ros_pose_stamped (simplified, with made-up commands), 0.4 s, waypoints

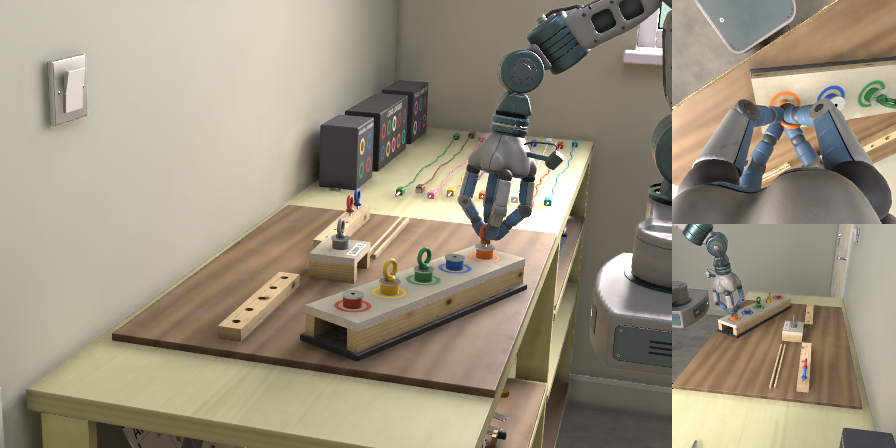R 358 -84 114, 9 16 -98, 95 27 13, 3, tips 0 -11 156, 11 0 155, 0 11 155, -11 0 155. Base. Camera 112 1625 614, 27 -92 -28, -96 -29 3
pose: {position: {x: 0.3579, y: -0.0839, z: 0.1136}, orientation: {x: -0.595, y: -0.798, z: -0.092, w: 0.010}}
gripper: {position: 0.0029}
thumb: {thumb_x: 0.0000, thumb_y: -0.0110, thumb_z: 0.1556}
index: {index_x: 0.0111, index_y: 0.0000, index_z: 0.1546}
middle: {middle_x: 0.0000, middle_y: 0.0109, middle_z: 0.1546}
ring: {ring_x: -0.0113, ring_y: 0.0000, ring_z: 0.1550}
base: {forward: 0.0000, left: 0.0000, turn_left: 0.000}

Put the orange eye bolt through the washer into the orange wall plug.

pose: {position: {x: 0.3572, y: -0.0830, z: 0.1116}, orientation: {x: -0.651, y: -0.753, z: -0.093, w: 0.004}}
gripper: {position: 0.0000}
thumb: {thumb_x: 0.0000, thumb_y: -0.0061, thumb_z: 0.1530}
index: {index_x: 0.0049, index_y: 0.0000, index_z: 0.1516}
middle: {middle_x: 0.0010, middle_y: 0.0030, middle_z: 0.1506}
ring: {ring_x: -0.0045, ring_y: 0.0000, ring_z: 0.1512}
base: {forward: 0.0002, left: 0.0000, turn_left: 0.001}
